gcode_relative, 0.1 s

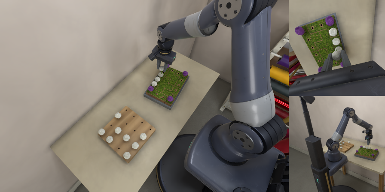R 511 -161 137, 0 1 -100, 99 13 0, 28. Base. Camera 228 332 770, 33 -40 -86, -78 -63 -1

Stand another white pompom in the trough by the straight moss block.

G91 G1 X3.9 Y-14.0 Z-6.7 A0.0 B0.0 C0.0 S19.2
